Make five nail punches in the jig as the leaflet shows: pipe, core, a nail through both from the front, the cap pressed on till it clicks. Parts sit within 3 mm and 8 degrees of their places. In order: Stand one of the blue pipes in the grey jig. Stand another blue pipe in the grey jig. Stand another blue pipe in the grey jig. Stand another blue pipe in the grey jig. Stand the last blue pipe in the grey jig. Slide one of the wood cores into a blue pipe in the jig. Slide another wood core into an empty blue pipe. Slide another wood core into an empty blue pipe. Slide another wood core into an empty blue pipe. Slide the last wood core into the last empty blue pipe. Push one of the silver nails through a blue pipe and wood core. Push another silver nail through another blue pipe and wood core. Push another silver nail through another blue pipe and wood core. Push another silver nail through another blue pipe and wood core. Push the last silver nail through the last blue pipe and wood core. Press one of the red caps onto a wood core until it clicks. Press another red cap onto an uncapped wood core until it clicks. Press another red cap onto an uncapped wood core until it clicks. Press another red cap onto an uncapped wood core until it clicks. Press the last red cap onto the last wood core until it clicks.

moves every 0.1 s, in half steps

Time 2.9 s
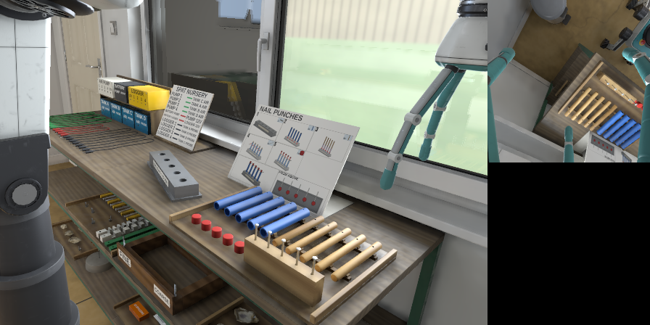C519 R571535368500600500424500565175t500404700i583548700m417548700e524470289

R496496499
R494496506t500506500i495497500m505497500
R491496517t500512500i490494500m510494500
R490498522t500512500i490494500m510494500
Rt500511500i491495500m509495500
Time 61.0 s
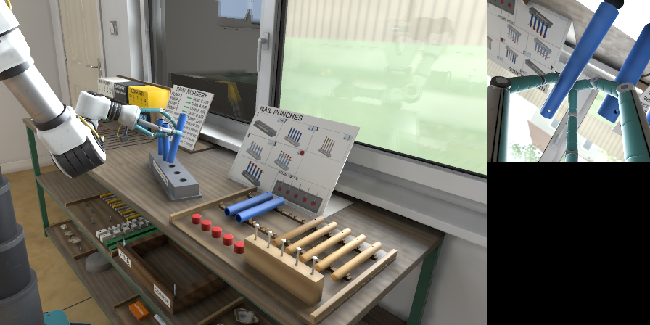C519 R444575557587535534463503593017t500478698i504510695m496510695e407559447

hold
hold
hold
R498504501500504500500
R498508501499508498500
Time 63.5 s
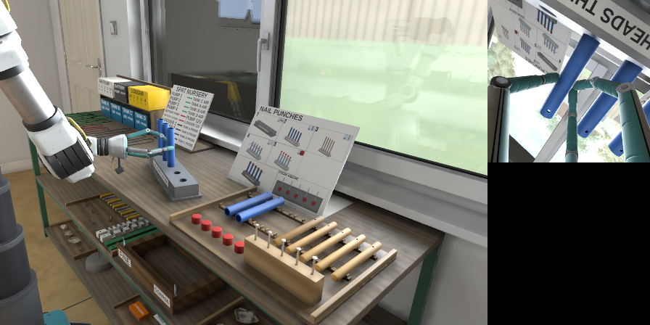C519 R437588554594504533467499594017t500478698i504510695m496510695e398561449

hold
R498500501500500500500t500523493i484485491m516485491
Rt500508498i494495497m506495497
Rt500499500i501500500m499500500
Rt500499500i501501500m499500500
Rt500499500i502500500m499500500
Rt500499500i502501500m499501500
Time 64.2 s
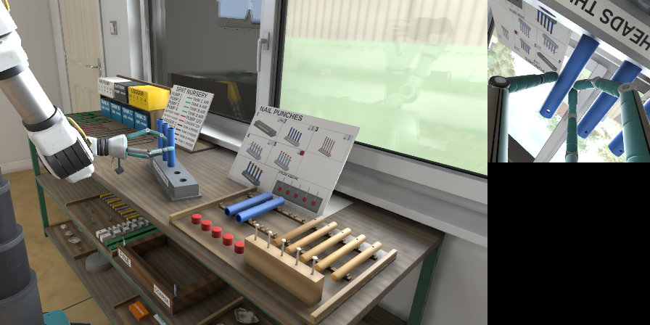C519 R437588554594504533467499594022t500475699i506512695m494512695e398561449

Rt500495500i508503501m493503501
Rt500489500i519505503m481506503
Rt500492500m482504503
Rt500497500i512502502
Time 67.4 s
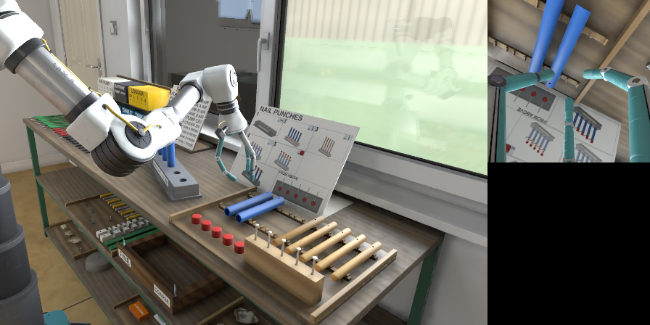C519 R506592501523597508437508578051t500468700i527516700m473516699e444544419

R593538449485488538500
R576530456488490531500
R557522466492494523500
R531512480496496514500
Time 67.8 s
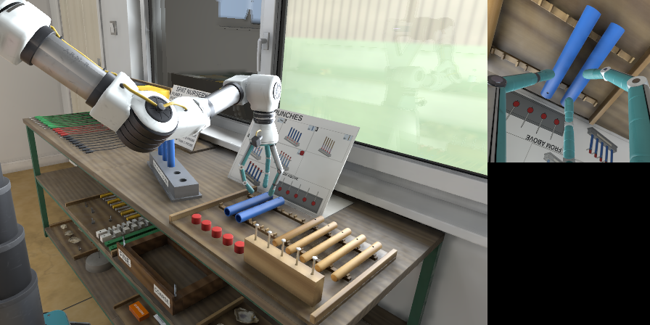C519 R519599493503600501432501573051t500468700i527516700m473516699e453533426

R514504491
hold
hold
hold
hold
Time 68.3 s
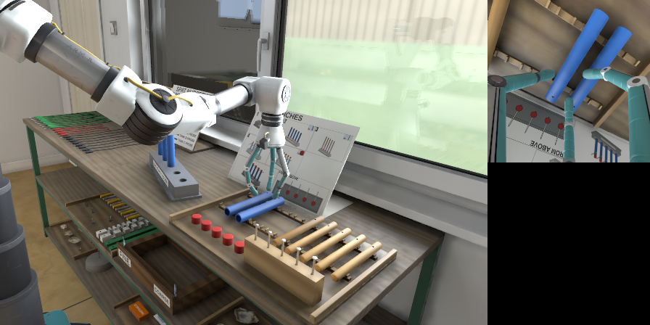C519 R521600492500600500431500573051t500468700i527516700m473516699e454531428

R496522499t500503499i497498499m501499500
R498544499t500508498i491495498m507495499
R496558499t500502499i498499499m501499500
R498552501t500498501i502501501m499500501
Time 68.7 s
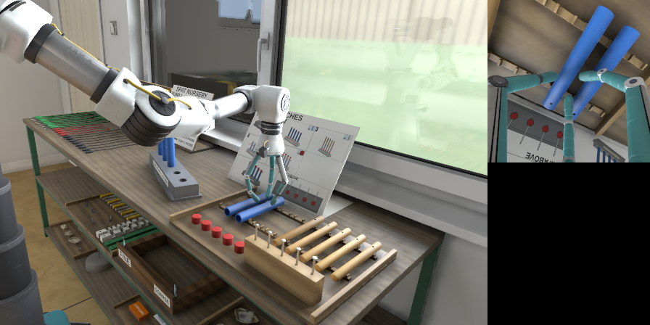C519 R521607492499600500431500573041t500473698i522513698m476514699e453532429

R498534501
R498516499
hold
hold
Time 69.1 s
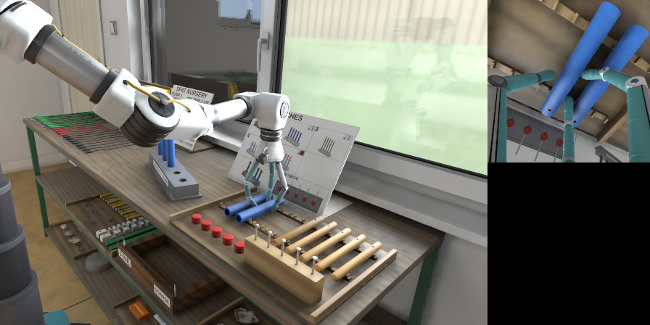C519 R521610492500600500431500573047t500470700i526515700m474515700e452533430

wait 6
Rt500506500i495497500m505497500
Rt500512500i491494500m510495500
Rt500509498i488493497m512494497
Rt500500499i498499500m501499500
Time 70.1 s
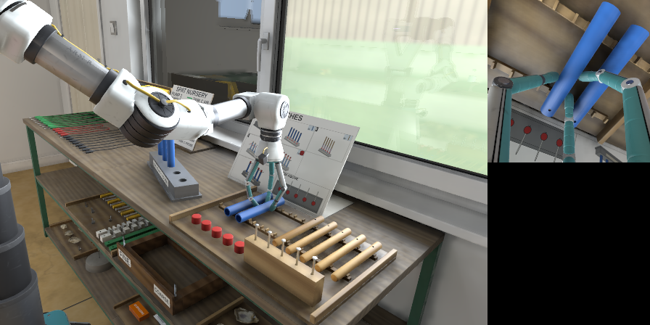C519 R521610492500600500431500573033t500477700i519512700m482512700e452533430

Rt500503499i498498499m501498499
Rt500519495i483488494m517488494
Rt500532489i466479484m535479484
Rt500539483i458473476m542473476
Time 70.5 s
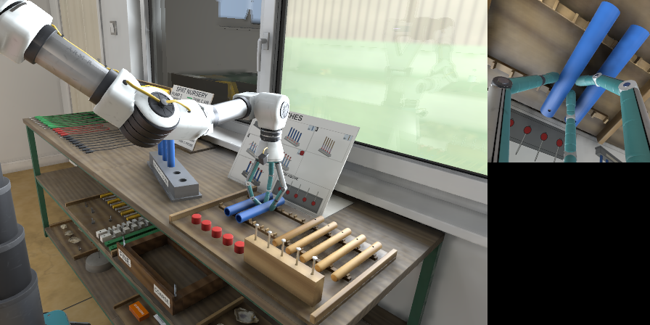C519 R521610492500600500431500573019t500477699i506510696m494510696e452533430

R496482501t500537485i470476482m529476482
R494458502499500498500t500531489i478480488m521480488
R482432510502502493500t500528490i482482489m517482490
R461412522505506484500t500525491i484483491m515483491
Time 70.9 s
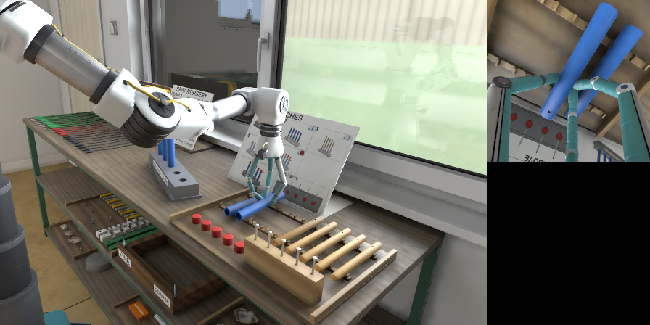C519 R520605492501600500432500573017t500478699i504510696m497510695e452533428

R434410537511508474500t500523492i486484492m512484493
R411420550515510466500t500522493i488485493m511485494
R397434559517512461500
R392446564521514458500m511486494
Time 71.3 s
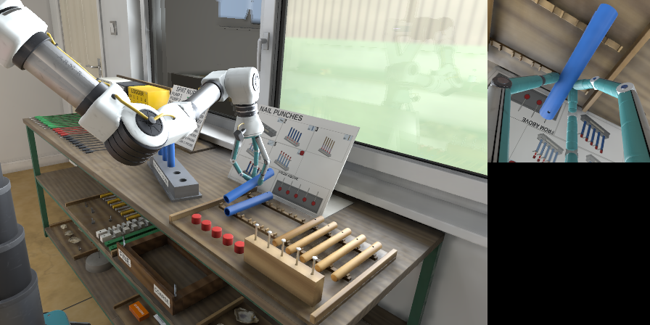C519 R510592499518598507436507577017t500478699i505510696m496510695e447541420

R390454565523514458500t500521494i489486494
R391458567523514458500
R393460566523512459500m510486494e434554502
R391460569525512459500i490487495m509487495
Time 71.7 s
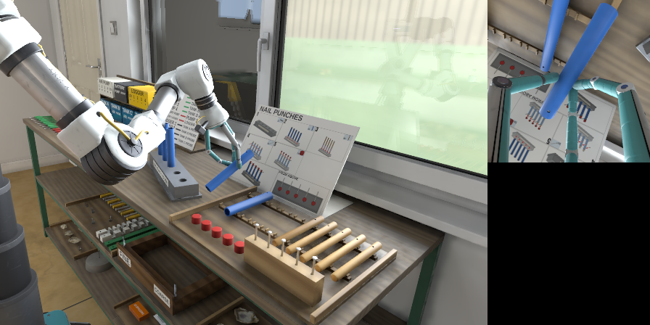C519 R494585511542589516445511582017t500477699i505510696m496510696e437550418

R393462566525512459500t500520494i491487495m508487495
R393462566525512459500i492488495m507488495
R393466566527510458500t500519494m507488496
R395470566527510458500
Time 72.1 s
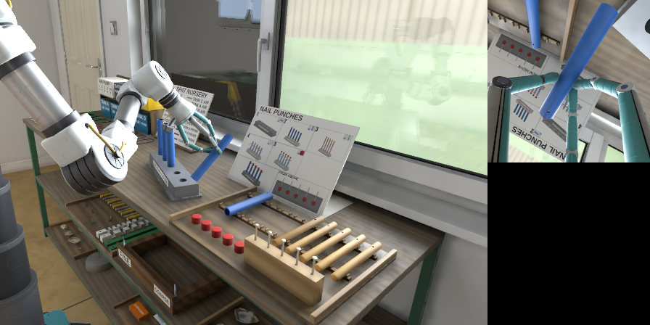C519 R479578522562574524453511588018t500477699i505510696m496510696e425557421

R395476566527510458500
R395480568529508458500
R397484567529508458500
R402492563528506460500e452514534
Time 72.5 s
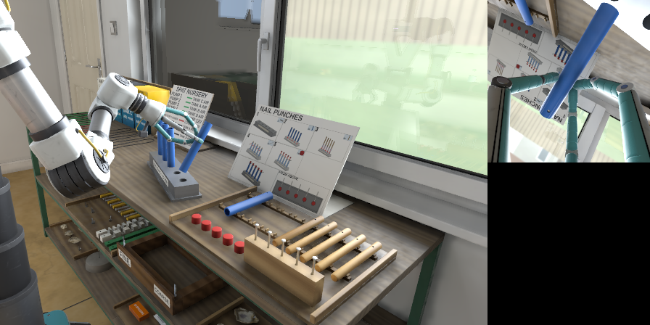C519 R463574533579553530460507591018t500477699i505510696m496510696e415562426

R416500553524504468500
R439512540518502476500
R461516524512500484500
R479512513506500492500
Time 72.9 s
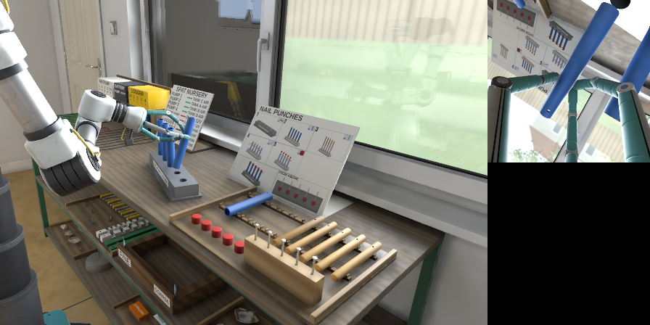C519 R453573540587538533463503593018t500477699i505510696m496510696e409563431

hold
hold
hold
hold
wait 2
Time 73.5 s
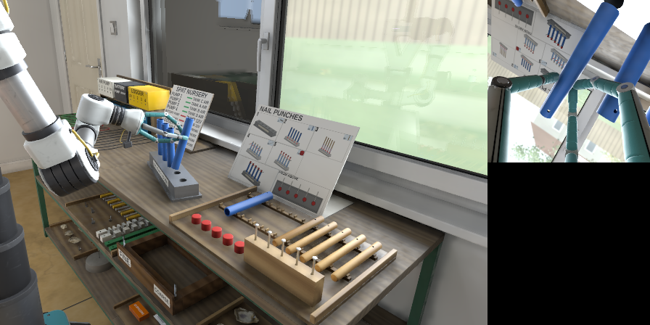C519 R452575542587535534463502593018t500477699i505510696m496510696e408563431

R498500501
hold
hold
R498498501
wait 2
R498502499
R498508499499502498500
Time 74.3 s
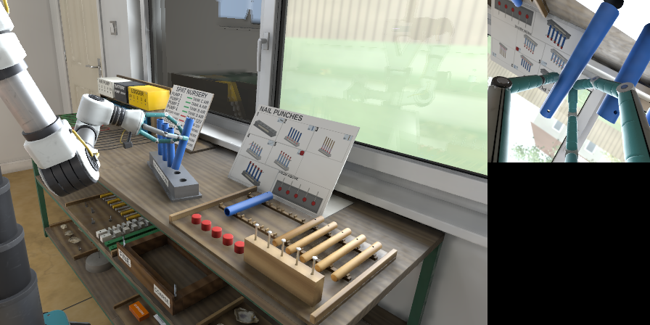C519 R452575542587535534463502593018t500477699i505510696m496510696e408563431

R498514499
R498514501
R498512501
R498510501
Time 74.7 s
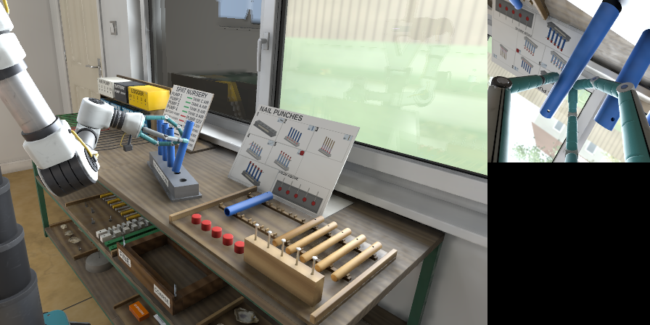C519 R452577541588535533464503593018t500477699i505510696m496510696e408563431

R501506502
R503504503
R505502503501500498500
R502502501503500495500
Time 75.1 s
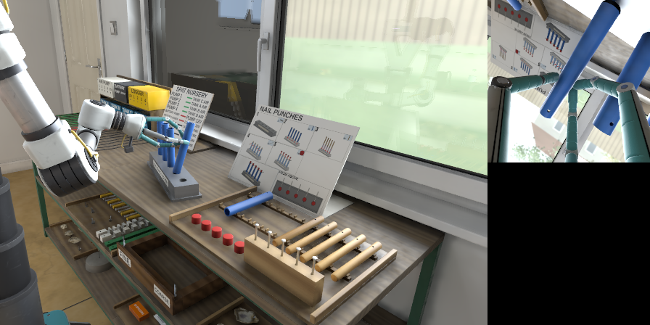C519 R453578542588534533464503593018t500477699i505510696m496510696e408563431

R491504497505498488500
R479508492509498481500
R467514487515500473500
R461522483517500468500
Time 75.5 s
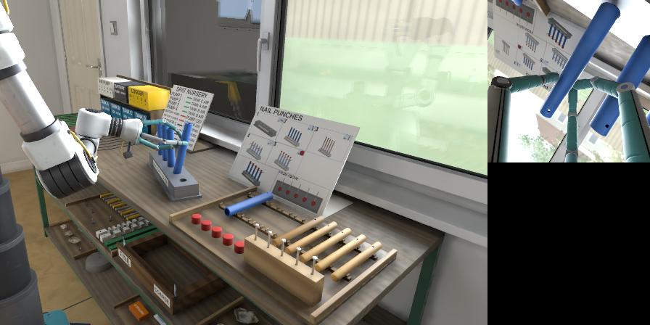C519 R451579541590525535464502593018t500477699i505510696m496510696e408564429

R459530481517500466500t500520494m508487495
R462538485515498468500
R474540489
R484536495
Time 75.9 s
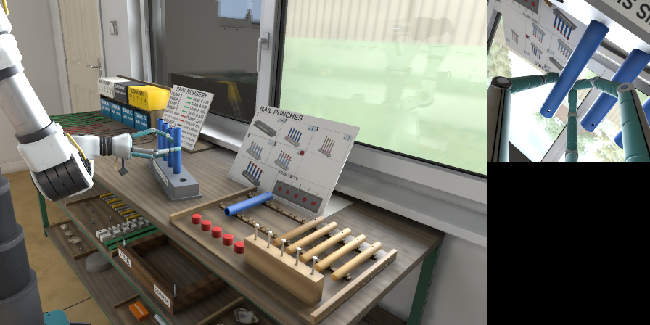C519 R446584538593506536464500593018t500477699i505510696m496510696e405565428

R493526498
R496518499
R498510501
hold
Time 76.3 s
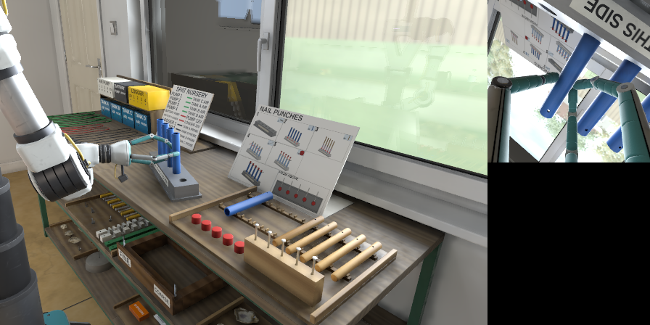C519 R445588538593504537463500593018t500477699i505510696m496510696e404565429

hold
hold
R498500501500502500500t500517495i494491497m506491497
Rt500507497i505497500m495497500
Rt500495500i517504503m482504503
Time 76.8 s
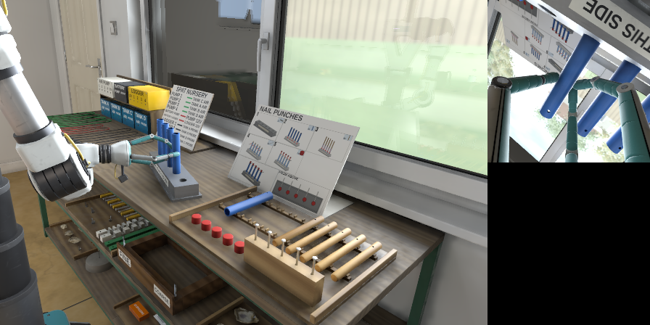C519 R445588538593504536464500593019t500477699i505511696m495511696e404565429

Rt500491501i521507504m479507504
Rt500491501i522506503m478506503
Ri511503501m490503501
Rt500499500i503499500m497499500
